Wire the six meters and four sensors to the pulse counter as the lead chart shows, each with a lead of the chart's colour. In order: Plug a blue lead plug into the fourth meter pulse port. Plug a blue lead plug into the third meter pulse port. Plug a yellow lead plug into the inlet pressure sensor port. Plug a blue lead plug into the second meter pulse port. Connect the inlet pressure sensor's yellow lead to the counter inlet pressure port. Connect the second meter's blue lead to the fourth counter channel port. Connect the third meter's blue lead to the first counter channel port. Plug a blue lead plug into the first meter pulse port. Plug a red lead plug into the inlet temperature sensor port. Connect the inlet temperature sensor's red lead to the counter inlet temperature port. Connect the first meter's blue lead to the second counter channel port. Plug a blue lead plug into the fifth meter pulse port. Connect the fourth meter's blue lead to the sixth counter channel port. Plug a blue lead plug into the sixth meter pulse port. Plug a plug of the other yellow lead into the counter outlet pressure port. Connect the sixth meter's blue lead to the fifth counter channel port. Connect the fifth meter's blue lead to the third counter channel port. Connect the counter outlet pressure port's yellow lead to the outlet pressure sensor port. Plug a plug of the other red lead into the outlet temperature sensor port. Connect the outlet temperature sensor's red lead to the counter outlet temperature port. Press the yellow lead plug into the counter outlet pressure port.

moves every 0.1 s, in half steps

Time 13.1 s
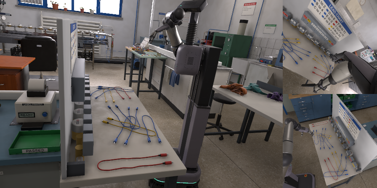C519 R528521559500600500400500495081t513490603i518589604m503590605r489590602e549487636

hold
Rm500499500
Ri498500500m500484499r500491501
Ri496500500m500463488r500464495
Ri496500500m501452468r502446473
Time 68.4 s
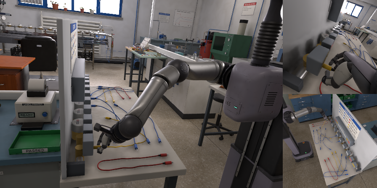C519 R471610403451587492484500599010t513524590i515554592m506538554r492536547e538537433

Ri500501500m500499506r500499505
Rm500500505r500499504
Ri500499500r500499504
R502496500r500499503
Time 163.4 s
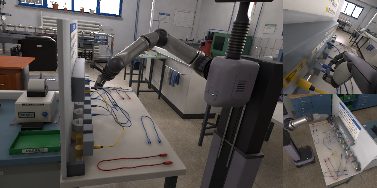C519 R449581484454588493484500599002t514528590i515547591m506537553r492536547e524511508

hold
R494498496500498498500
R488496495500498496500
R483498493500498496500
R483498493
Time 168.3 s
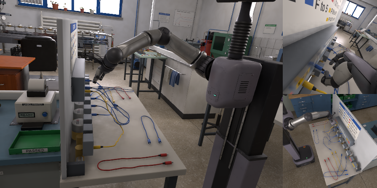C519 R448571481456590492483501599013t514522591i514557592m505537562r492534555e529509503

B487550498
B486553498
B487550498
B489541498
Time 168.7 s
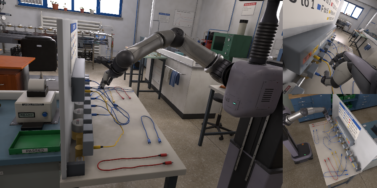C519 R462570458456589493484500599013t514522591i514557592m505537562r492534555e541509483

B492529498
B496514499
hold
hold
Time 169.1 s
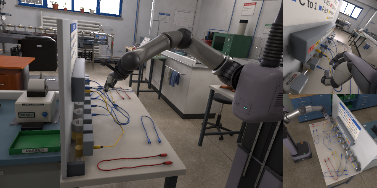C519 R466570452456589493484500599013t514522591i514557592m505537562r492534555e545509477

hold
hold
hold
hold
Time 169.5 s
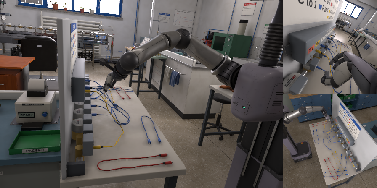C519 R465571453456589493484500599013t514522591i514557592m505537562r492534555e545509477

hold
R502500500500492500500
R506502500500484502500
R516508501500474502500
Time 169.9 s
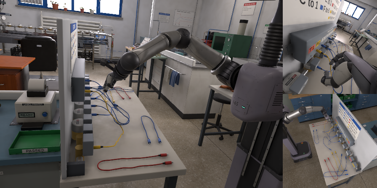C519 R466571453456589491480500598013t514522591i514557592m505537562r492534555e546508478

R528516502500464502500
R540526501500458502500
R552538500498456502500
R562544500498456502500
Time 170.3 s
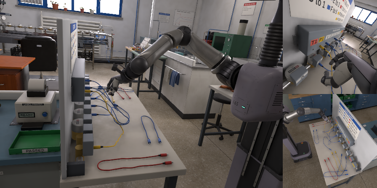C519 R472576453458589480458500591013t514522591i514557592m505537562r492534555e549505488

R568548499498456502500
R570550499498456502500
R570552499498456502500
R568552499498458502500
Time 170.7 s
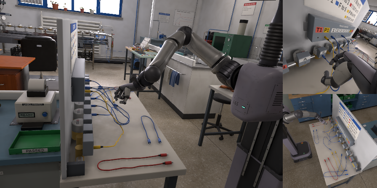C519 R484585453464588469435500576013t514522591i514557592m505537562r492534555e553506499

R568552497498456502500
R568552497498456500500
R568552499498456500500
R568552499498456500500
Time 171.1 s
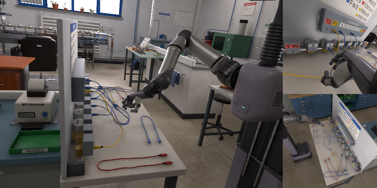C519 R496594453473587459417500555013t514522591i514557592m505537562r492534555e556510509

R568552499498456502500
R568552497498456502500
R566552497496458500500e528554558
R564550498496456500500
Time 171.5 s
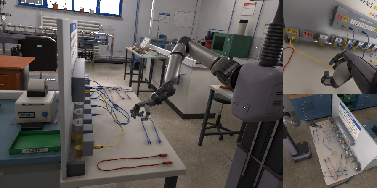C519 R508604452484586452405500531013t514522591i514557592m505537562r492534555e561519519

R560548500498456500500
R552546500498456500500
R542540499498458500500
R526536498498460500500
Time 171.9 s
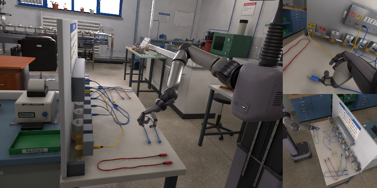C519 R518612452498585448400500504013t514522591i514557592m505537562r492534555e565527526

R516532497498464500500
R508524497498476500500
R502514498
R500504500500496500500
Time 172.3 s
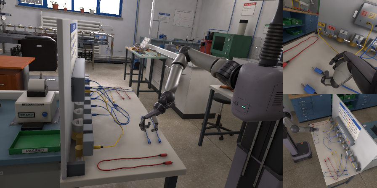C519 R521617452506585447401500487013t514522591i514557592m505537562r492534555e566531528

hold
hold
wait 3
R500500498
hold
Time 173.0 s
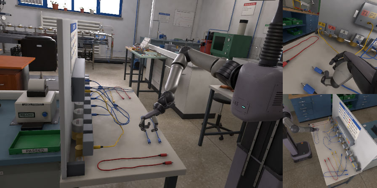C519 R520617452507585448401500487013t514522591i514557592m505537562r492534555e566531528

hold
R500500498
hold
hold
R499508492
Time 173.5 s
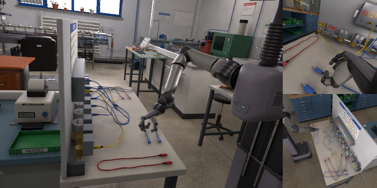C519 R520617452507585448401500487013t514522591i514557592m505537562r492534555e566531528

R501518484500498498500
R502528476
R504534472
R504534476
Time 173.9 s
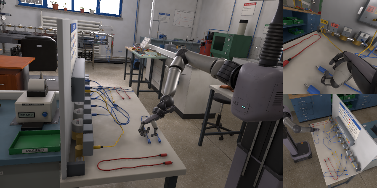C519 R521622448508585448401501486013t514522591i514557592m505537562r492534555e562534525

R503530482t501504500i501496500
R503522490t501505500i501495500
R502516496i501495500
Ri500495500
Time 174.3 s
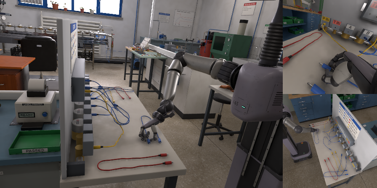C519 R521627447508585448401501486006t515526591i515552592m505537562r492534555e560538523

Ri500495500
Rt500501500i500495500
Rt500502500
Rt500501498i501497498
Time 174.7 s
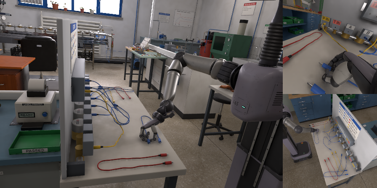C519 R521627447508585447401501486004t515527591i515549592m505537562r492534555e560538523

Rt501508495i502492494m500500498r500500498
R500496498t502514492i503486491m500500497
R500488498t502515492i503486491r500500497
R502476498t502516492i503486492m500500497
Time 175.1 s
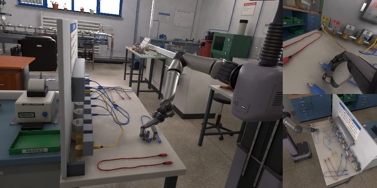C519 R521626447508585447401501486002t515528590i516547591m505537559r492534553e560538523

R502464498i503486492r500500498
R500454498m500500497r500500498
R500450498i503485491r500500498
R500454498
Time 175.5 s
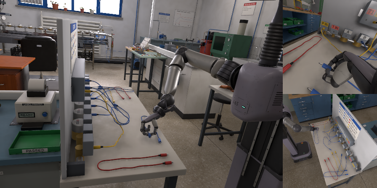C519 R521618447508585447401501486001t515528590i516547592m505537556r492534550e561532524

R502464498m500500498r500500498
R502478498
hold
Rm500501498r500501498
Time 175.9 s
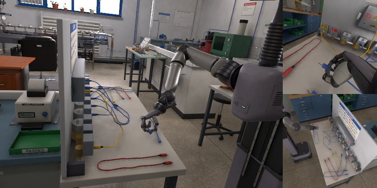C519 R521614446508585447401501486001t515528590i516547592m505537555r492534549e563528524

hold
hold
R500498498500506500500
R496494498500514500500t503517490i503485489r500501500
R488486499502526500500e496498494
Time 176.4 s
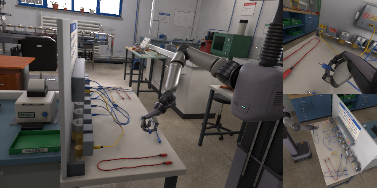C519 R520614447505585447400501491002t515528590i516547592m505538553r492535547e562528524

R480478497502536502500e489490487
R468466496502542502500e484480479
R456456495502544500500
R446448496502544500500
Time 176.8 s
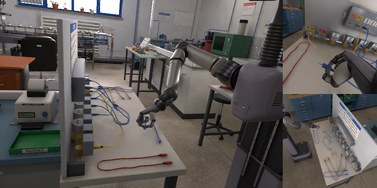C519 R515609446493585448401500513002t515528590i516547592m505538553r492536547e560524520

R440444496502544500500
R437442494502544500500
R437440494502544500500
R437442494502544500500
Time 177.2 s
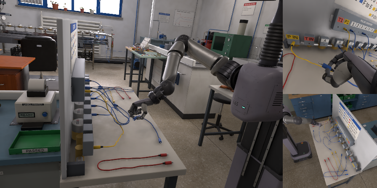C519 R501598446479586453410501543002t515528590i516547592m505538553r492536547e556516512

R437440494502544502500e482464449
R437442494502544500500
R437442494502544500500
R437442492502544500500
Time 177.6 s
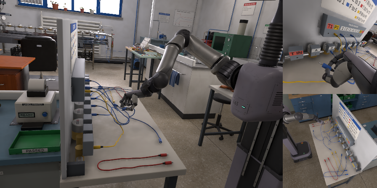C519 R489588446467586462425500566002t515528590i516547592m505538553r492536547e553509502

R439440492500544500500
R439440492500544500500
R439444494502544500500
R443460494502544500500
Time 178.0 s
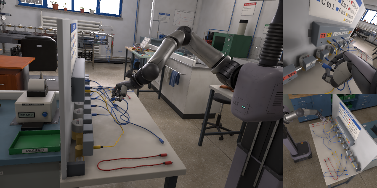C519 R477578445458587473446500584002t515528590i516547592m505538553r492536547e550506491

R449480492502544500500
R461518491500544500500
R471550492500542500500
R481578493500538500500
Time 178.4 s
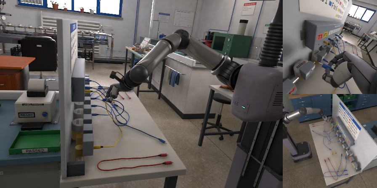C519 R470582445453587485470500595002t515528590i516547592m505538553r492536547e545510479

R488592495502532500500
R494600496502522500500
R496600496
R496594496
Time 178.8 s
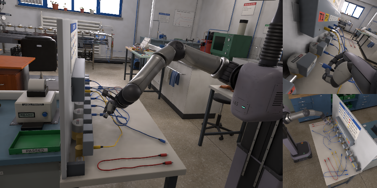C519 R468600444452587492482499598002t515528590i516547592m505538553r492536547e540522470

R496586498
R498562498
R500536500
R502514498
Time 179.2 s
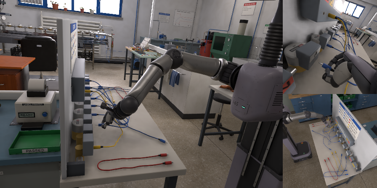C519 R467610444452587492482499598002t515528590i516547592m505538553r492536547e538530466

R504504498
hold
R502500500
hold
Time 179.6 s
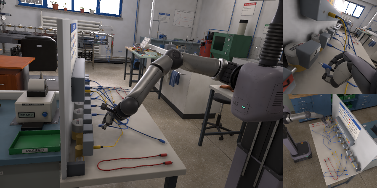C519 R467611444452587492482499598002t515528590i516547592m505538553r492536547e538531466

hold
hold
hold
hold
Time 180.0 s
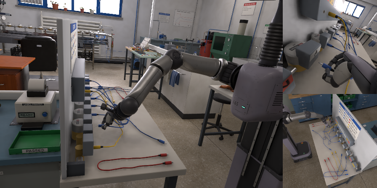C519 R467611444452587492482499598002t515528590i516547592m505538553r492536547e538531466

R504496500
hold
R504496500
hold
hold
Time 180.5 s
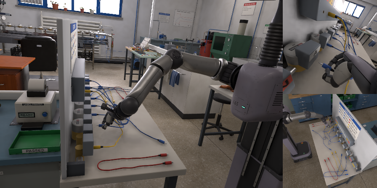C519 R468611444452587492482499598002t515528590i516547592m505538553r492536547e538531466

R494496498500500496500
R486496499500498494500
R484496497
R484498495
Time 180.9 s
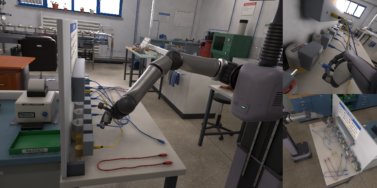C519 R465611444454589491481500598002t515528590i516547592m505538553r492536547e538532466

R483498493
R483496493
hold
hold
